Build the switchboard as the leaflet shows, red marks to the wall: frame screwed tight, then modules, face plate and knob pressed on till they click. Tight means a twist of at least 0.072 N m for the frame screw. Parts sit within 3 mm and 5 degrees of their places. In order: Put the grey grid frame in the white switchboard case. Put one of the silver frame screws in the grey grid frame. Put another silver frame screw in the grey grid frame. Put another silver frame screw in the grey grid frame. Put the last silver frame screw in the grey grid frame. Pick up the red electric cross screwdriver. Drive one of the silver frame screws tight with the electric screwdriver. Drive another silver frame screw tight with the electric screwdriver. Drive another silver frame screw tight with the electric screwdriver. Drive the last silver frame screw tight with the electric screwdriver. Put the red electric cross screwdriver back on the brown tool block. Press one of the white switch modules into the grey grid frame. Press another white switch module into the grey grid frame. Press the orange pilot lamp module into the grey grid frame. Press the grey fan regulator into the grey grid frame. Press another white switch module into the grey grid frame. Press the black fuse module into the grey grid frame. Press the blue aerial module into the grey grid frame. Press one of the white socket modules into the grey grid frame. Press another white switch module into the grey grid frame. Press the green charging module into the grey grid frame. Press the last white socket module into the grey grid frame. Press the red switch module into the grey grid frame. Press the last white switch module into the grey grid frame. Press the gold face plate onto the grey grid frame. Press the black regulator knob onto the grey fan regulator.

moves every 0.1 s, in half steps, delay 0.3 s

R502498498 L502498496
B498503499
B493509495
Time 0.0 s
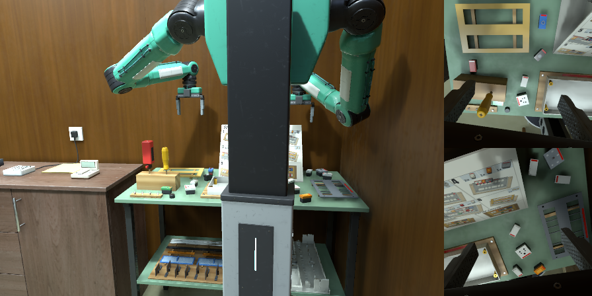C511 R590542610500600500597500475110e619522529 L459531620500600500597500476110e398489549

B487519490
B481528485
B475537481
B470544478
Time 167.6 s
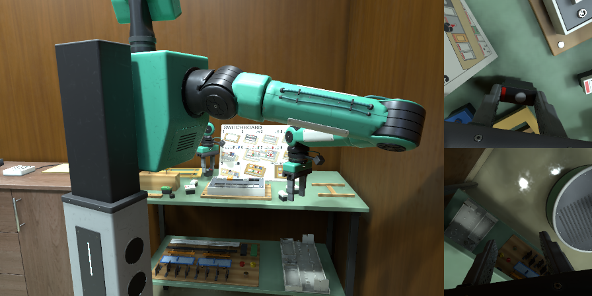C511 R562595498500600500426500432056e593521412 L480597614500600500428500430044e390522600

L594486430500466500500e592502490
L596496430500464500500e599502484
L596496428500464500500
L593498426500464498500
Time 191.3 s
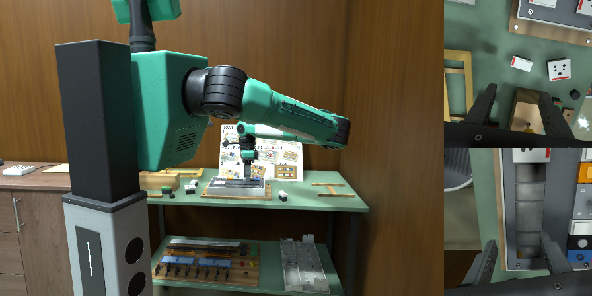C511 R529595553500600500494500600056e588534481 L461578592500600500486500401056e369514600

R602506471500484498500
R587512475500486500500
R557522482500490500500
R527528492
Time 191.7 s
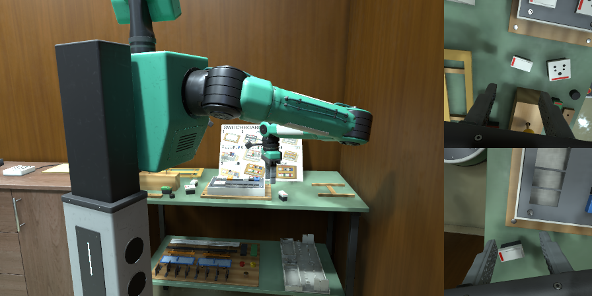C511 R552596547500600500481500598056e594528465 L461578592500600500486500401056e369514600

R505522497
R500510498
hold
hold
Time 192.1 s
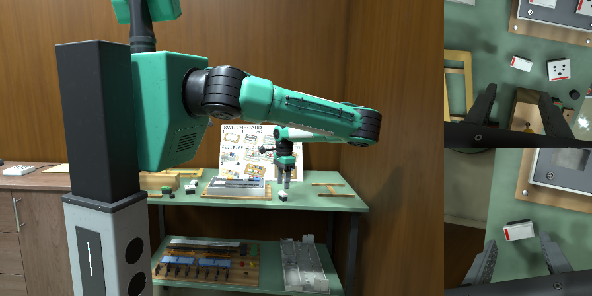C511 R560601544500600500477500597056e595529460 L461578592500600500486500401056e369514600

hold
hold
R496496501
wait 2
R498498499
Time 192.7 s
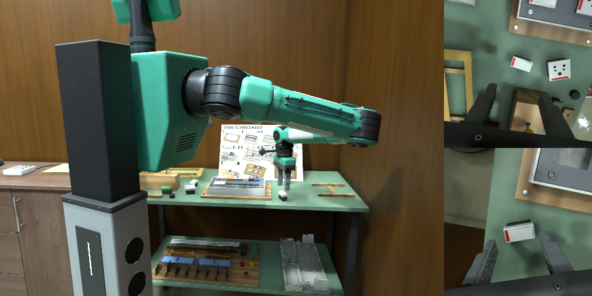C511 R560601544500600500477500597056e595529460 L461578592500600500486500401056e369514600

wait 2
R500516500
R502532500500498500500
R500538498
R500530500
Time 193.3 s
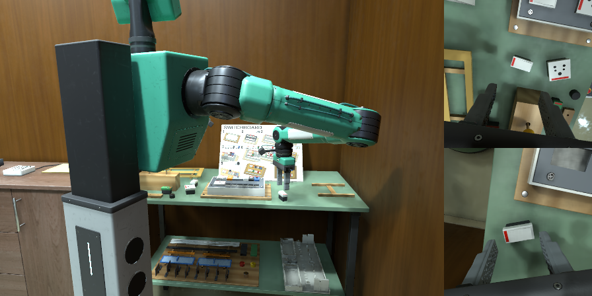C511 R560601545500600500477500597056e595529460 L461578592500600500486500401056e369514600

R498516500
hold
hold
R500498498
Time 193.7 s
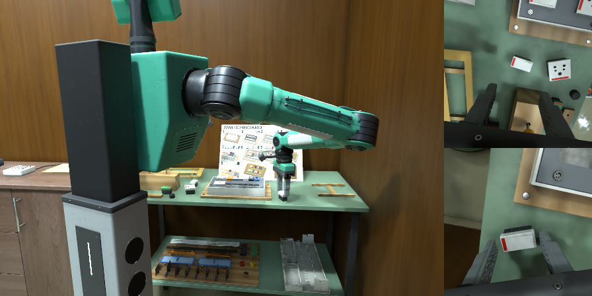C511 R560608545500600499476501597056e594532461 L461578592500600500486500401056e369514600

hold
hold
R498498499500500500472
hold
hold
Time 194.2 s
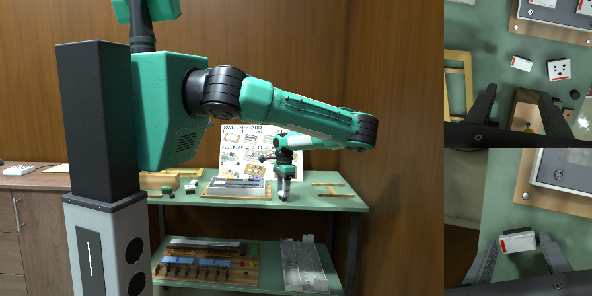C511 R560609545500600500476500597056e594532461 L461578592500600500486500401056e369514600

hold
R500486498
R500464498
R494440501500510500500e507474502
R484422504500526500500
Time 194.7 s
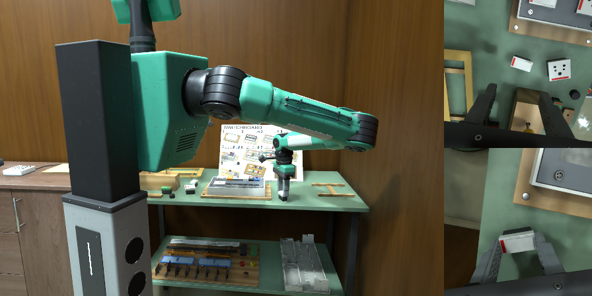C511 R560608545500600499476501597044e594532461 L461578592500600500486500401056e369514600

R473426507500546500500
R465446508500560500500
R459470510500568500500
R459482510500570498500
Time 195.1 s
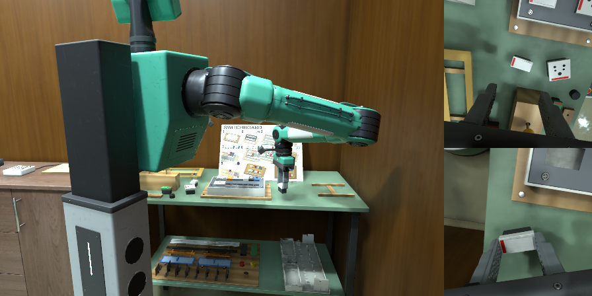C511 R558596545500600500489500599044e595527461 L461578592500600500486500401056e369514600

R459490510500570498500
R459496510500570500500e487516532
R459498510500570500500e487514532
R459498510500570500500e487516530
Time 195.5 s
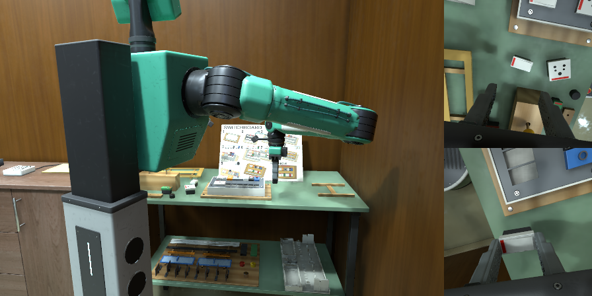C511 R549590548500600500542500591044e594529467 L461578592500600500486500401056e369514600

R460498512500572500500e485520530
R459498510500572500500e483522531
R459498510500570500500e482522529
R459498510500570500500e482522529
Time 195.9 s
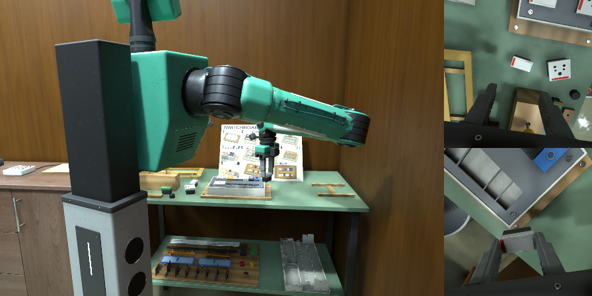C511 R542590550500600500577500563044e591532472 L461578592500600500486500401056e369514600

R459498510500570500500e480522529
R459498510500572500500e478524530
R459498510500572500500e478522530
R461500509500570500500
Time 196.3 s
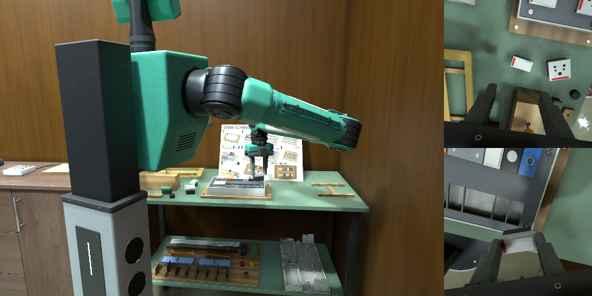C511 R534590553500600500599500517044e587537478 L461578592500600500486500401056e369514600

R459498510502570500500
R459498510502570500500
R459498510500570500500
R461498509500572500500
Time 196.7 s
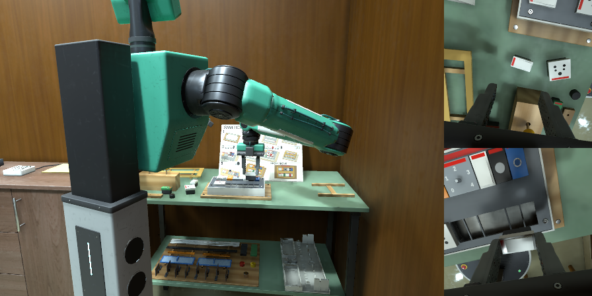C511 R525590555500600500594500466044e583542484 L461578592500600500486500401056e369514600

R459498510500572500500
R459500510500570500500
R459498510500570500500e468524528
R459498510500572500500e474506531
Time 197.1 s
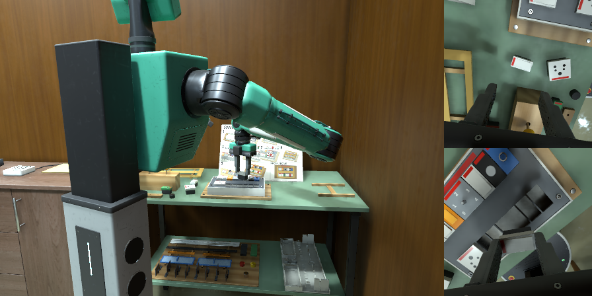C511 R517590558500600500565500424044e577548489 L461578592500600500486500401056e369514600

R461498509502568500500e481496531
R465502508502564500500e477504526
R471510507500552500500
R482520502500534500500
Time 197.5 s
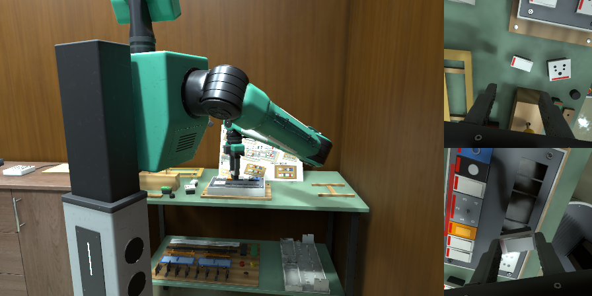C511 R508590560500600500519500402044e572550495 L461578592500600500486500401056e369514600

R492522500500518500500
R498512499
hold
hold
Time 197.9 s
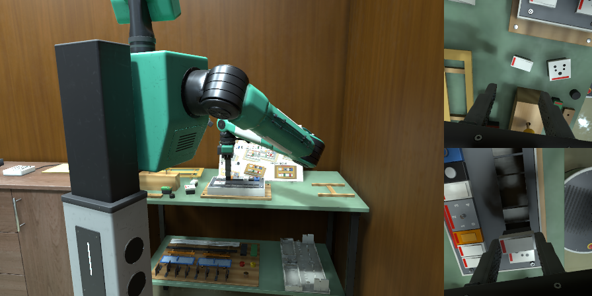C511 R503593562500600500488500401044e568554497 L461578592500600500486500401056e369514600

hold
hold
hold
R501498496
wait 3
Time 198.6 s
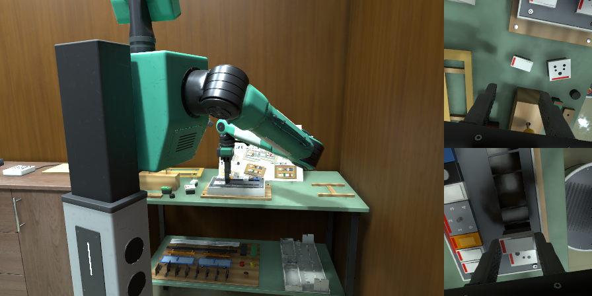C511 R503594562500600500486500401044e568554497 L461578592500600500486500401056e369514600

R500504500
R502512500500502500500
R501520498
R501522498
R500524498
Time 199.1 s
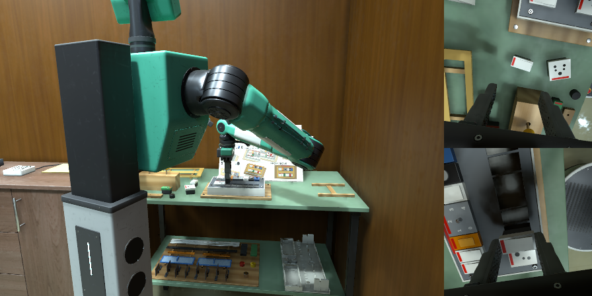C511 R503595562500600500486500401044e568555496 L461578592500600500486500401056e369514600

R500524498
R501528496
R501532498
R501528498
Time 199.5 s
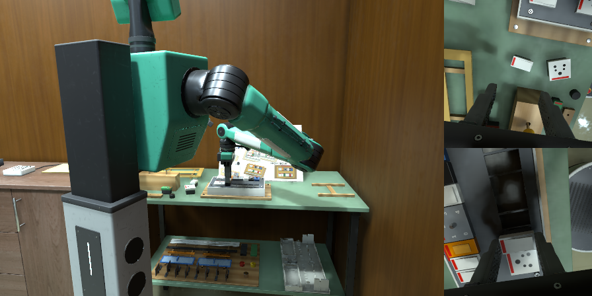C511 R503600562500600500485500401044e567557495 L461578592500600500486500401056e369514600

R500522498
R501510498
R501502498
R501500498
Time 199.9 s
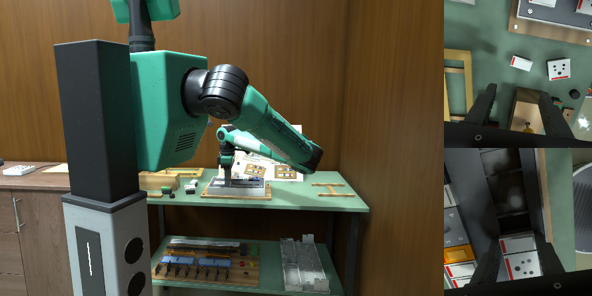C511 R503602562500600500485500401044e566558494 L461577592500600500486500401056e369514600

hold
hold
hold
R501500498500500500512
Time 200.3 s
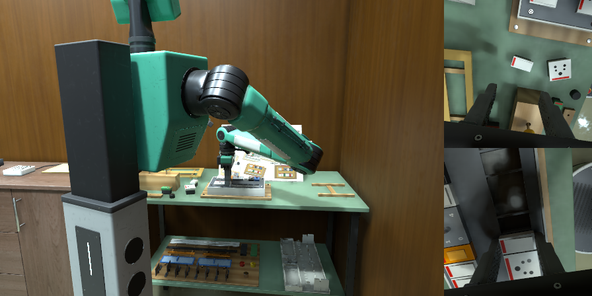C511 R503602562500600500485500401044e567558494 L461578592500600500486500401056e369514600

hold
hold
hold
R499494496
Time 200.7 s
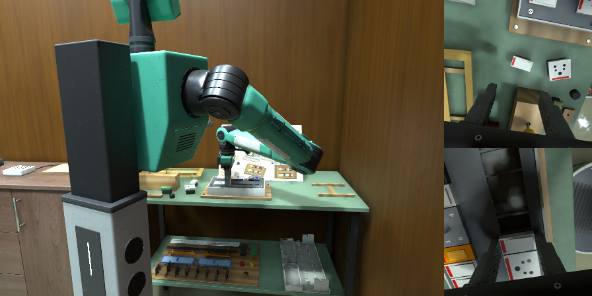C511 R503603562500600500485500401056e567558494 L461578592500600500486500401056e369514600

R500482498
R500470498e505484511
R500464498
R500466498
R500478498
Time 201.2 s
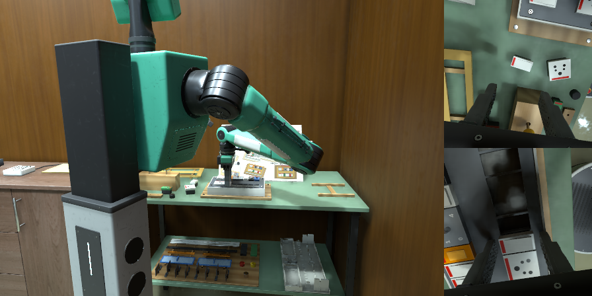C511 R503601562500600500485500401056e567557495 L461578592500600500486500401056e369514600

hold
hold
hold
B496501500
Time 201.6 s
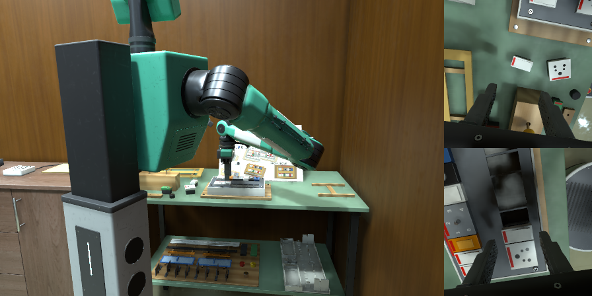C511 R503595562500600500485500401056e568555496 L461578592500600500486500401056e369514600

B485503500
B472506500
B468507499
B475505499
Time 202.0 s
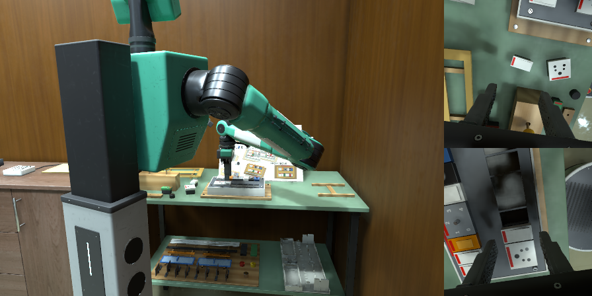C511 R502596561500600500485500401056e566555494 L460578591500600500486500401056e367514598

hold
hold
hold
hold
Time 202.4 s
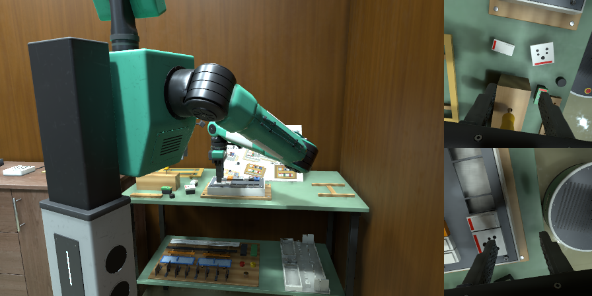C511 R494594551500600501485501401056e560555486 L452577581501600501485501401056e361514590

hold
hold
hold
hold
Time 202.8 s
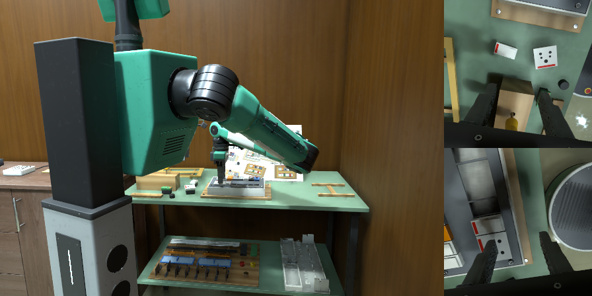C511 R496595552500600500485500401056e560555486 L454578583500600500486500401056e361514590

hold
hold
R480496493500488500500 L490498517
R457496486500474500500 L479498540
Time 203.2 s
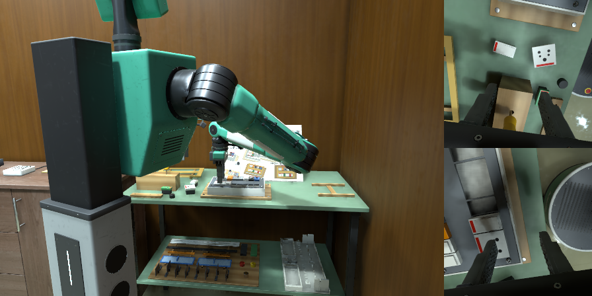C511 R496595552500600500485500401056e560555486 L454578583500600500486500401056e361514590

R430498482500458500500 L467498568
R413498482500446500500 L459498586
R401498483500438500500 L453498602
R400498487500434500500e448490558 L449498605
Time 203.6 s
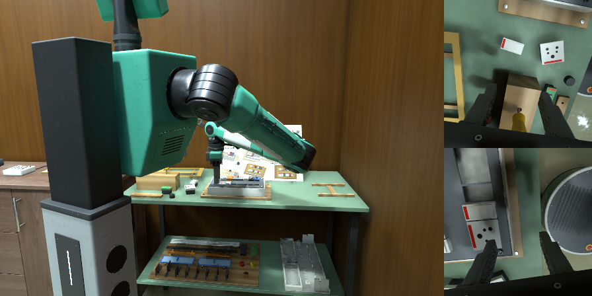C511 R488595550500600500502500400056e557555490 L450578591500600500485500401056e357514589

R403498497500434500500 L452496600
R405498508500434500500 L460496588e491492498
R407498523500434502500 L469498567e498490500
R412498536500434502500 L480498544e502494501
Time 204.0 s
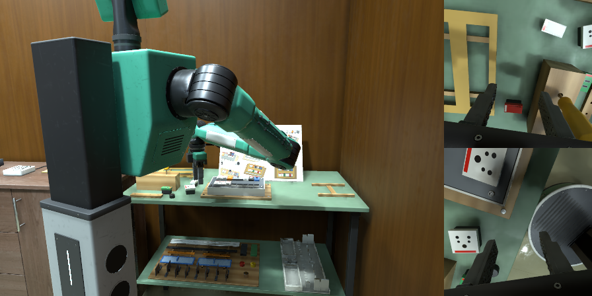C511 R467595548501600500547500412056e546554502 L440578612500600499485500401056e351513588

R418498551500434502500 L491496521e504504501
R420498562500434500500 Le504504501
R427504565500440502500 L500498498
R438512558502448501500
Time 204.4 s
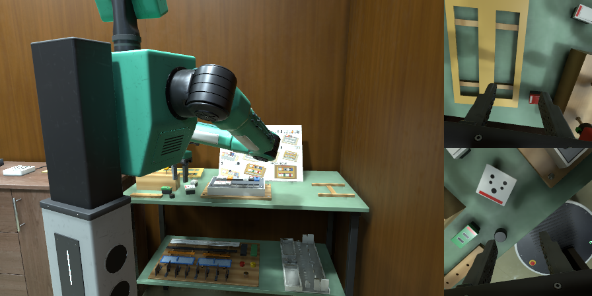C511 R448595556500600500583500444056e531549515 L435577623500600500485500401056e350512587

R462522538502466501500
R481528517502484501500
R497522503
R501508498500498500500
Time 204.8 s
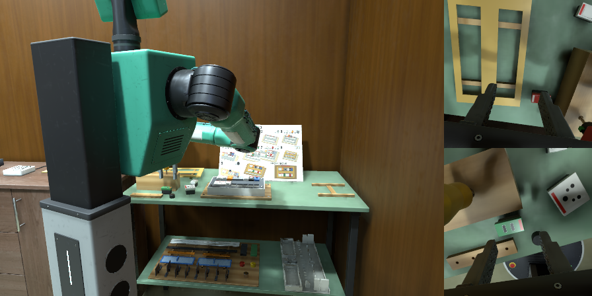C511 R435598568500600500597500478056e516545522 L435578624500600500485500401056e350512587

R501498498500500500500
hold
hold
hold
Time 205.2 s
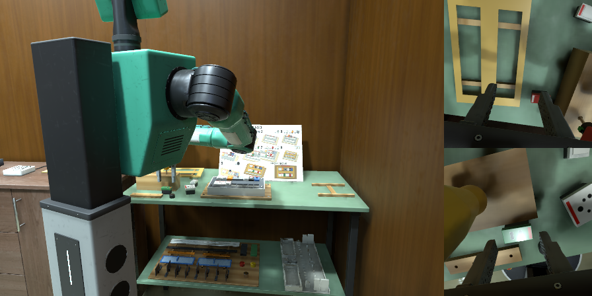C511 R435601569500600500598500480056e515546522 L435577623500600500485500401056e350512587

hold
R503498497 L503498495
hold
R501498498
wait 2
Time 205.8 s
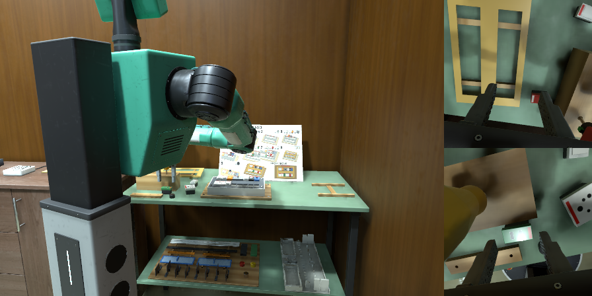C511 R435601569500600500598500479056e516546522 L436578623500600500485500401056e350512587

R499516494
R496532493
R498538492
R499530494
R501518498
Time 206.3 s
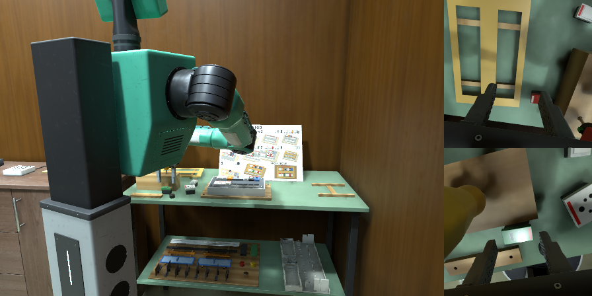C511 R435604568500600500598500479056e515548521 L436578623500600500485500401056e350512587

hold
hold
hold
R501498496500500500472
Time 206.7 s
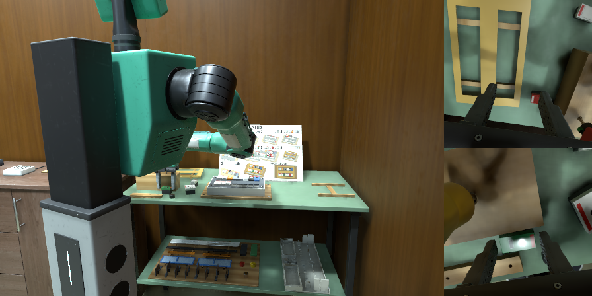C511 R435609568500600500598500479056e514550520 L436578623500600500485500401056e350512587

hold
hold
R500498498
R500486498e499488506
R500464498
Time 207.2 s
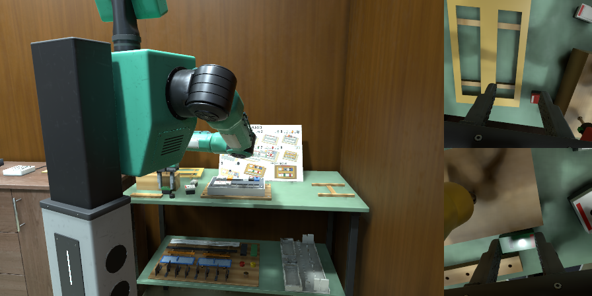C511 R435609568500600500598500479044e515550520 L436578623500600500485500401056e350512587

R510436498500494500500
R526414496500484500500
R554416493500468500500
R584444490500448500500
R608474488500436500500e595464477
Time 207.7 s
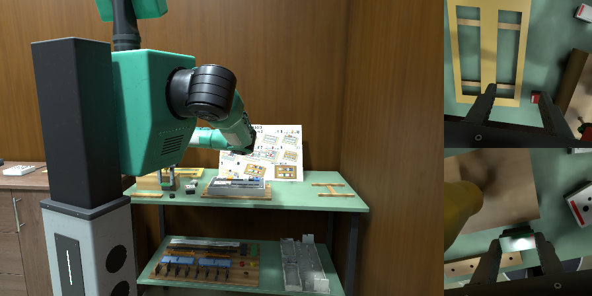C511 R436600568500600500598500483044e518544522 L435578623500600500485500401056e350512587

R614490487498430500500e597466468
R614496487498428500500
R612500487500428500500
R612500487500430500500
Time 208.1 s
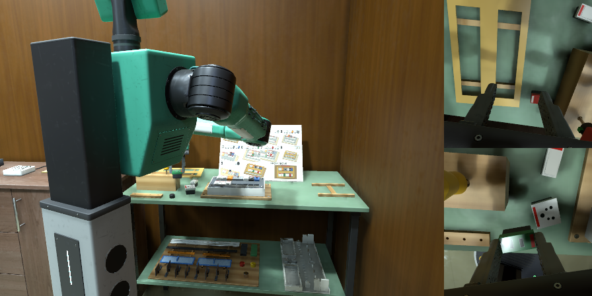C511 R454590566500600501598500520044e537536518 L436578623500600500485500401056e350512587

R614498487500430500500
R614498487500430498500
R615498489500428500500
R608500488500430500500e563470446
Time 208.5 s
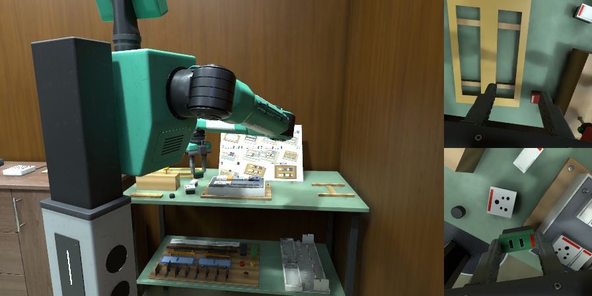C511 R477590564499600500575501566044e555531507 L435578623500600500486500401056e350512587

R602500488500436500500
R580506491500450498500
R550520494500470500500
R522524497500486500500
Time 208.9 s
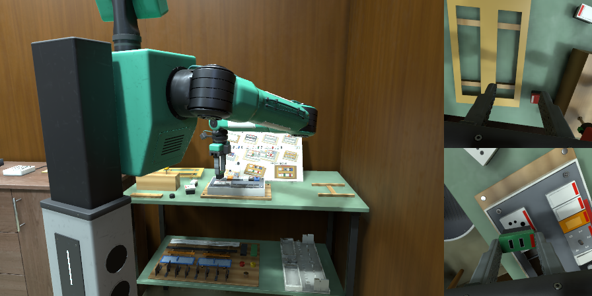C511 R500590562499600500534500594044e568525495 L436578623500600500485500401056e350512587

R507514496
hold
hold
hold
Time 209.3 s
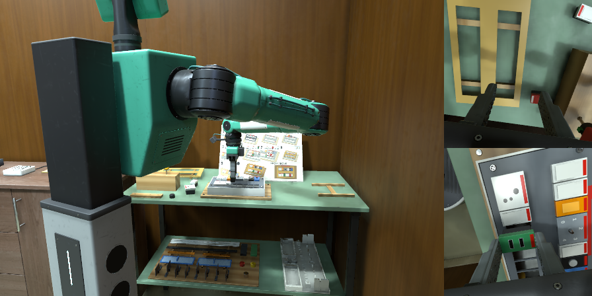C511 R510593561500600499514501599044e571526492 L436578623500600500486500401056e350512587

hold
R500498498500498500500
R498498499
hold
hold
